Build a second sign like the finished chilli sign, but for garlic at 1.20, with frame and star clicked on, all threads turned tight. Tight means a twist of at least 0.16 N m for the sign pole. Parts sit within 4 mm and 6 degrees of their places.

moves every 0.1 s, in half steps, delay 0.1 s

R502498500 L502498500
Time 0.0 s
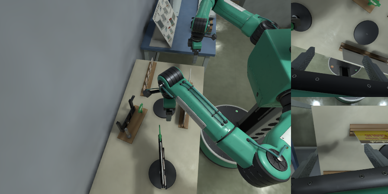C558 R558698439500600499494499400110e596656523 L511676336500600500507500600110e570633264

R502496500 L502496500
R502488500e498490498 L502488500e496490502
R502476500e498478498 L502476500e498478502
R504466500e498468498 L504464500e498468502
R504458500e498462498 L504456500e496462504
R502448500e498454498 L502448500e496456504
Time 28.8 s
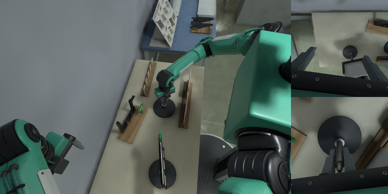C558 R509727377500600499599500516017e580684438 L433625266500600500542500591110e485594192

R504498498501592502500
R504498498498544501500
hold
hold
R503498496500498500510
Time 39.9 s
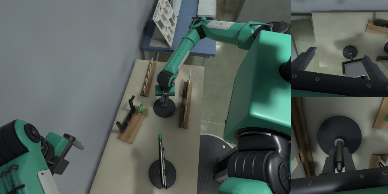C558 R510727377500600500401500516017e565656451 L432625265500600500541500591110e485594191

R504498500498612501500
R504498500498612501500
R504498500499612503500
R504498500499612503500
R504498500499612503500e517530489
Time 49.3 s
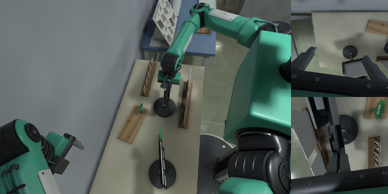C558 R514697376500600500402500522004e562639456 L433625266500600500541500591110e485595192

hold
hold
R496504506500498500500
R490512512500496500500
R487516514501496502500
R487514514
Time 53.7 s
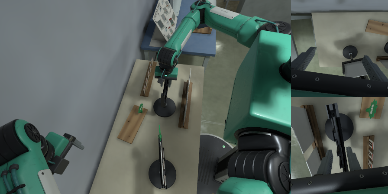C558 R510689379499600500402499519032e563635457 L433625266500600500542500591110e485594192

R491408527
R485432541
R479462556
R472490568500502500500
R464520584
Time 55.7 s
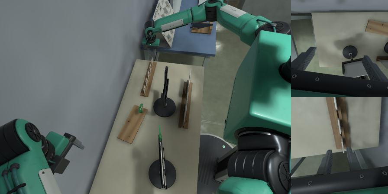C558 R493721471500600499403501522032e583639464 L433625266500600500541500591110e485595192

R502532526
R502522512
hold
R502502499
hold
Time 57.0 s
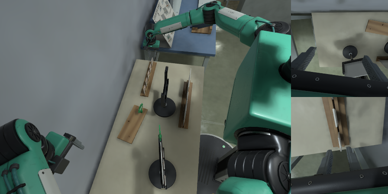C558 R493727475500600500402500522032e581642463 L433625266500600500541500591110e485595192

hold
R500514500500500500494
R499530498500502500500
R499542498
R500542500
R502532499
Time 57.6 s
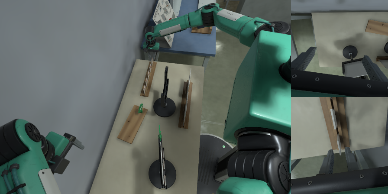C558 R492733475500600500403500523026e579645462 L433625266500600500541500591110e485595192

R504518498501500502496
R504510498
R503504501
hold
hold
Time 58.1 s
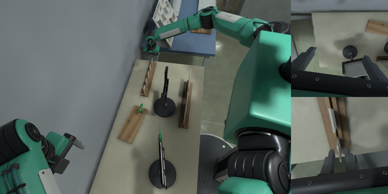C558 R492739475500600500403500523022e578647461 L433625266500600500542500591110e485595192

R501498497500500500478
hold
hold
hold
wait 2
R502482499
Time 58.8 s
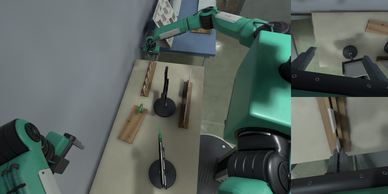C558 R492739475500600500403500523003e578647460 L433625266500600500541500591110e485595192

R504464498
R510460493
R522462482
R542456463
R562448446
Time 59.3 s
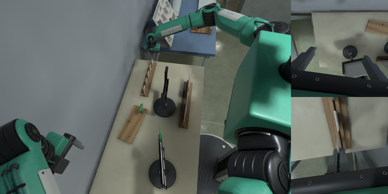C558 R494731473500600500403500523003e582644463 L433625266500600500542500591110e485595192

R579446430
R588446421499498498500
R591446419
R590446418e568464510
R585448416
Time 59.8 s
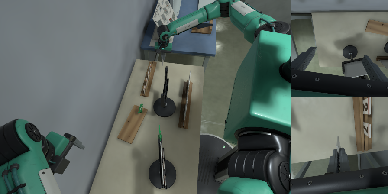C558 R515717454499600501402499522003e604635469 L433625266500600500541500591110e485595192

R580446411497498499500
R569444402
R552440395499498498500
R529438391
R509440387
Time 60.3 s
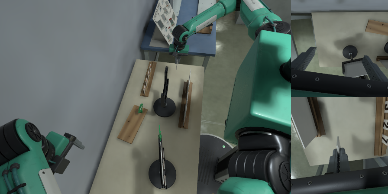C558 R534701429500600500402500521003e617628469 L433625266500600500541500591110e485594192

R489442387500498500500
R471442387e385510494
R457444390e364506485
R450448391497498499500e355500471
R449452391
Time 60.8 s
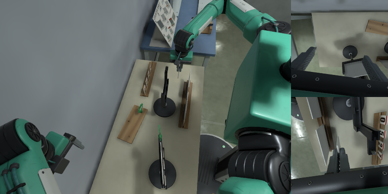C558 R529685398500600501402500520003e592630468 L433625266500600500542500591110e485594192

R448456394
R453468400
R458482414
R469504435
R480522456
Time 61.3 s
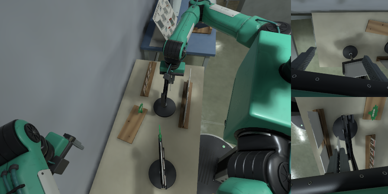C558 R514676369501600500402501519003e553631452 L432626265500600500542500591110e485594192

R493526477
R498522492
R502512499
hold
hold
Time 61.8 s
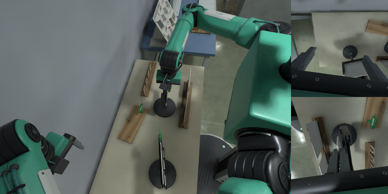C558 R512681364500600499402501519003e550634449 L433625266500600500542500591110e485594192

hold
hold
R504500503
R505500504
hold
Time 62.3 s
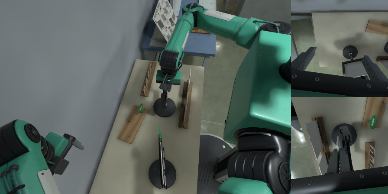C558 R512682364500600499402500519003e550634449 L432625265500600500541500591110e485594192

hold
hold
R496512502
R488524504
R488528504
R491524505
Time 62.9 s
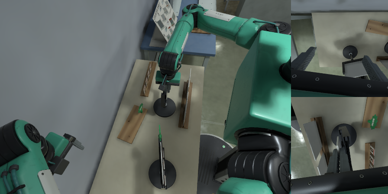C558 R510685365501600499402501519003e550636449 L433625265500600500541500591110e485594192

R497520504
R501518502
R503520501
R503522501
R503532501
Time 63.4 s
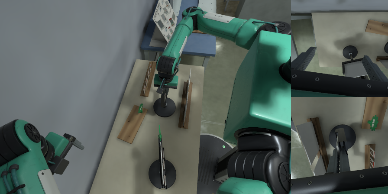C558 R509691365500600499402500519003e551639449 L433625265500600500542500591110e485594192

R503536501
R503532501
R503524501
R503512501
hold
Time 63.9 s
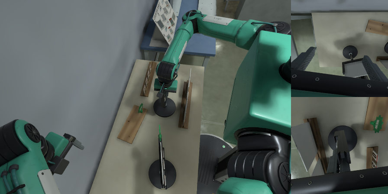C558 R509699365500600500402500519003e552643448 L433625265500600500541500591110e485594192

hold
R503502501500498500517
hold
hold
hold
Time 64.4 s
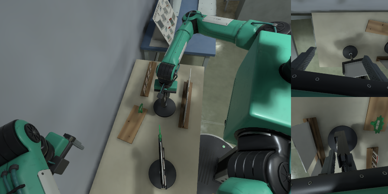C558 R509700365500600500402500518020e552644448 L432626265500600500541500591110e485595192

R503486501
R503466501e496478505
R500452504500502500512e494470505
R497446511
R488454524
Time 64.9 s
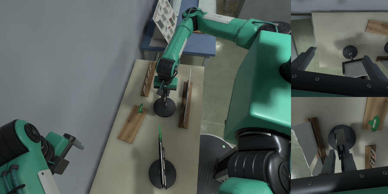C558 R509692365500600500402500519030e551640449 L433625265500600500542500591110e485594192

R471468544
R458492567
R444512587
R439526599500502500500
R441532604
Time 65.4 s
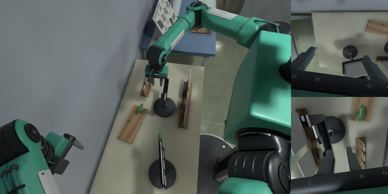C558 R497689382501600500402501519032e556635454 L433625266500600500541500591110e485594192

R452534608501502502500
R463536611501504502500
R475536617
R485536620501502502500
R493542618
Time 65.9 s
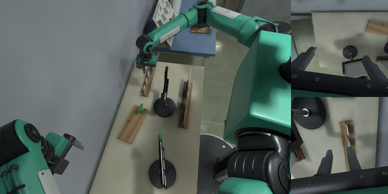C558 R485699413501600500402501522032e566636458 L433625265500600500541500591110e485594191

R498550614
R500564597500502500500
R500576574
R503580550e499522494
R502572526e493522490
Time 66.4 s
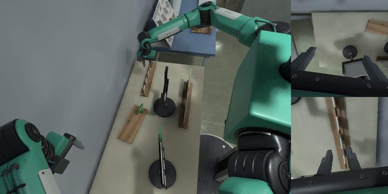C558 R484719440501600499403501523032e573641461 L433625266500600500541500591110e485595191

R501554511
R501534502
R502518499
hold
hold
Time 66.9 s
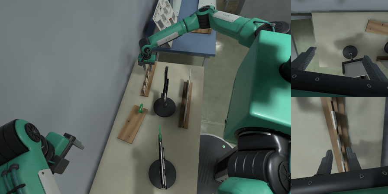C558 R484728442500600500403500523032e572645459 L433625266500600500542500591110e485594191

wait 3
R502498499
hold
hold
R502512499500500500494
R504528498
R504538498
R502538499
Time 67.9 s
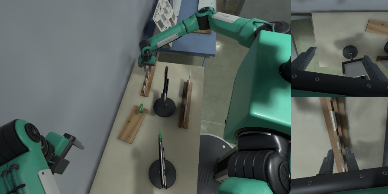C558 R484732441501600500403501523026e572646458 L433625266500600500541500591110e485594191

R502528499
R502516499501500502496
R502508499
R503504501
hold
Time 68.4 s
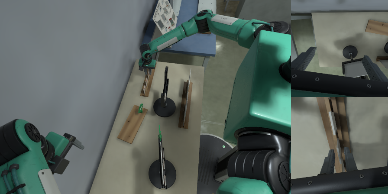C558 R484738441500600500403500523022e571649457 L433625266500600500542500591110e485594191

hold
R502498499500500500478
hold
hold
hold
hold
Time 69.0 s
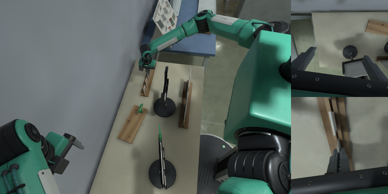C558 R484739441500600500403500523003e571650457 L433625266500600500541500591110e485594191

hold
R503480501
R503462501
R504444498
R504428494
R503404485500498500500
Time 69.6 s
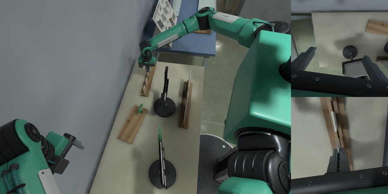C558 R484729441500600500403500523003e572646458 L433625266500600500542500591110e485594191

R506390472
R507386456
R508390442
R510400423499498498500
R512410410
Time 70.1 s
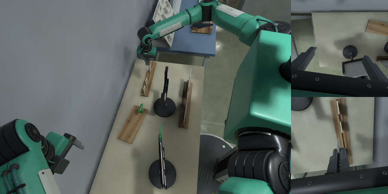C558 R486700430499600500402499522003e574636462 L433625266500600500541500591110e485594191

R519418405500498500500
R527420403500498500500e471472492
R537422407e471466492
R544422410499498498500e474468493
R554422416
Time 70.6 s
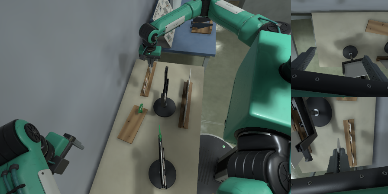C558 R493678404500600501402499520003e568627461 L433626266500600500541500591110e485595192

R561424421
R564436429498498501500
R563454438
R555480449
R546510458499500498500
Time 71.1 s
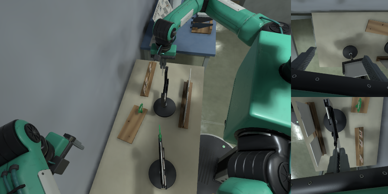C558 R508661385499600500402499519003e564620460 L433625265500600500541500591110e485595192

R535544468
R526566476
R517570485
R511564495
R506546499
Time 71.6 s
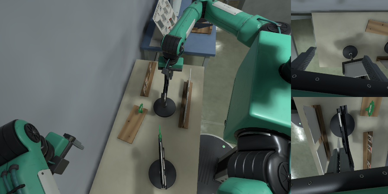C558 R515676378500600500402500519003e562627458 L432625266500600500542500591110e485595192

R504526500
R503510501
hold
hold
hold
R496510500
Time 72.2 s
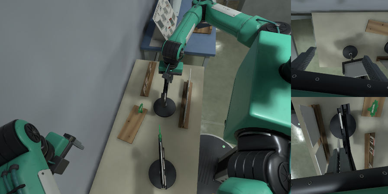C558 R515681378500600500402500519003e563631458 L433625265500600500542500591110e485595192

R488522502
R487524505
R488522504e496504497
R494520501
R500516500
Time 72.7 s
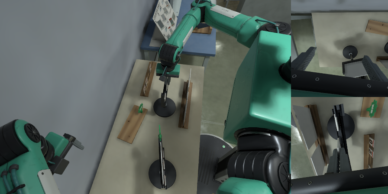C558 R512686379500600500402500519003e562633457 L432625266500600500541500591110e485595192

R503514501
R501514502
R501520502
R502528499
R502532499
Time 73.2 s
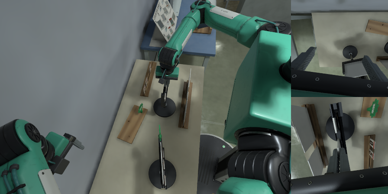C558 R512691379500600500402500519003e563635457 L433625266500600500542500591110e485595192

R504532498
R504526498
R504518498
R502510499
hold
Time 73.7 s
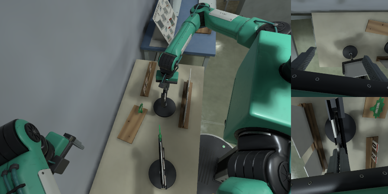C558 R512699379500600500402500519003e563639456 L433625266500600500542500591110e485595192

hold
hold
R502502499497500499517
hold
R502502499500500500500
R502498499
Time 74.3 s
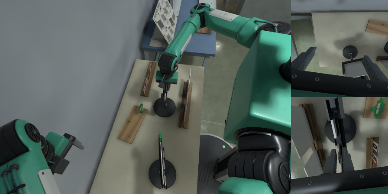C558 R512700379500600499402500519020e564640457 L433625266500600500541500591110e485595192

R503484501
R503464501
R500450504500510500512
R493448508500530500500
R482456518500554500500
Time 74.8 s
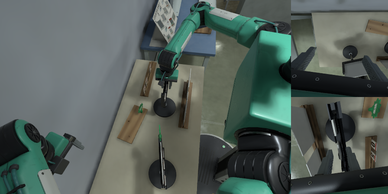C558 R511693379500600500402500522032e563637457 L433625265500600500541500591110e485595192

R468474530500576500500
R460490536500592500500
R464500534500598500500e504502503
R469506532501600502500
R473508527501602502500
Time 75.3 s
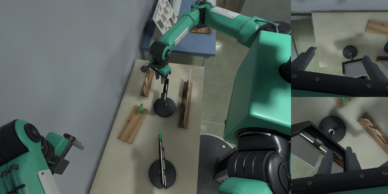C558 R501688387501600499450501587032e563636457 L432625266500600500542500591110e485594192

R476508524501602502500
R476508524501600502500
R476510524500600500500
R476510524500602500500
R475512522501602502500e495512494
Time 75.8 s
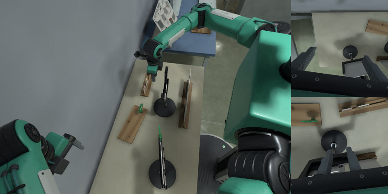C558 R495690393500600499534500594032e564639456 L433625265500600500541500591110e485594192

R473516523501600502500e495512494
R473520525501600502500
R472526528500602500500
R467540533500598500500
R462558535501590502500
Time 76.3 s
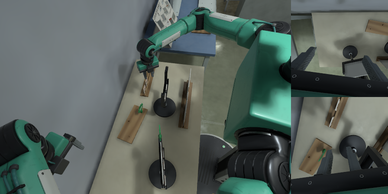C558 R486696400500600500597500525032e563644455 L433625265500600500542500591110e485594192

R466580534501564502500
R472596528500528500500
R481596519500506500500
R489582510
R496562505
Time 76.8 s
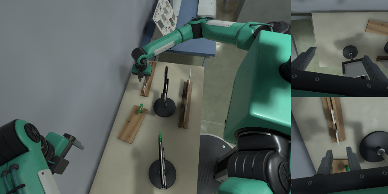C558 R477718408501600499597499477032e561655449 L432625266500600500541500591110e485594191

R501540502
R503520501
hold
hold
hold
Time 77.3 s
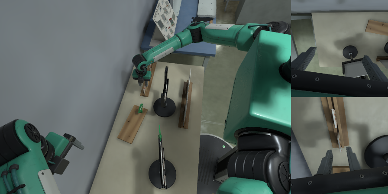C558 R477728408500600500597499477032e561659447 L433625265500600500541500591110e485594191

R503512501500500500494
R504528500498502501500
R504536500
R503536501
R502528499
